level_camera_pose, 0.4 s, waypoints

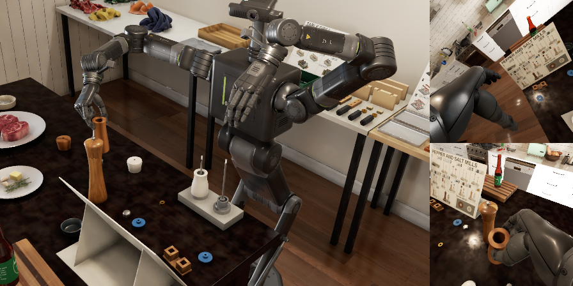R -348 821 1435, 42 87 -27, -54 -1 -84, 26, tips 15 17 124, 14 73 125, 7 45 62, -10 42 56, -22 41 51. L 112 565 1085, 0 100 0, 68 0 73, 96, tips 15 12 123, 21 -106 124, 4 -106 125, -13 -107 122, -28 -104 102. Base. Camera 1056, 3 52 85, 100 -7 0
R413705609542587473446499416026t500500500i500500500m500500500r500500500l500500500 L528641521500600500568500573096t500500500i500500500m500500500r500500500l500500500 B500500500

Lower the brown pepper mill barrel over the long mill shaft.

R445690594545587478457499410011t502526494i504475493l501500501
